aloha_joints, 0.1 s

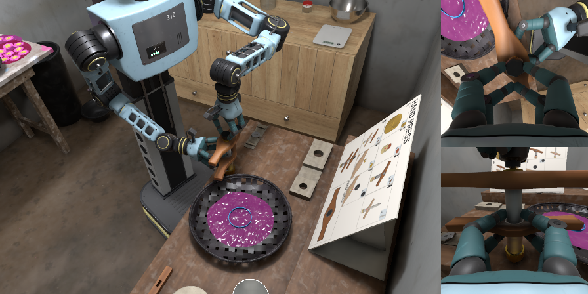R joints -34 -8 -12 105 116 -26 -43, 411 -30 887, 87 48 -1, 48 -87 0, 16, tips 19 -17 130, 19 15 129, -19 20 130, -19 -20 130. L joints 72 16 -78 98 74 -98 79, 417 -10 985, -1 -2 -100, -100 -1 1, 22, tips 19 19 129, 19 -19 130, -19 -4 126, -19 5 125. Torso joints 757. Base. Camera 1025 -522 1745, -55 42 -72, 67 74 -8
[1.265, 0.278, -1.367, 1.704, 1.298, -1.706, 1.386, 0.20, 0.019, 0.019, 0.129, 0.019, -0.019, 0.130, -0.019, -0.004, 0.126, -0.019, 0.005, 0.125, -0.600, -0.143, -0.208, 1.830, 2.029, -0.447, -0.757, 0.14, 0.019, -0.017, 0.130, 0.019, 0.015, 0.129, -0.019, 0.020, 0.130, -0.019, -0.020, 0.130, 0.757, 0.000, 0.000, 0.000]

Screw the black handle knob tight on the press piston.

[1.307, 0.255, -1.399, 1.629, 1.342, -1.675, 0.657, 0.07, 0.018, -0.016, 0.108, 0.019, 0.031, 0.088, -0.019, 0.030, 0.094, -0.019, -0.030, 0.094, -0.600, -0.146, -0.206, 1.829, 2.032, -0.454, -0.763, 0.01, 0.019, 0.013, 0.114, 0.019, -0.029, 0.091, -0.019, -0.030, 0.085, -0.019, 0.030, 0.084, 0.757, 0.000, 0.000, 0.000]
